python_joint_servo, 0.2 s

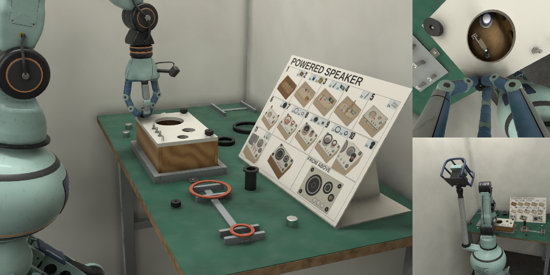R joints -10 -5 139 -3 35 166, 265 47 110, 0 0 -100, -90 -43 0, 13, tips 0 -15 145, 12 2 144, -5 16 144. Torso joints 209. Base. Camera -30 -1246 481, 33 89 -32, 94 -34 0
arm.servo_j([-0.169, -0.080, 2.429, -0.052, 0.614, 2.905])
arm.gripper.move(0.013)
arm.move_thumb(0.000, -0.015, 0.145)
arm.move_index(0.012, 0.002, 0.144)
arm.move_middle(-0.005, 0.016, 0.144)
torso.move(0.209)
base.move(0.000, 0.000, 0.000)

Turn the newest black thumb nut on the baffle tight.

arm.servo_j([-0.173, -0.083, 2.428, -0.053, 0.618, 2.915])
arm.gripper.move(0.000)
arm.move_thumb(0.001, -0.008, 0.142)
arm.move_index(0.004, 0.003, 0.141)
arm.move_middle(-0.001, 0.004, 0.140)
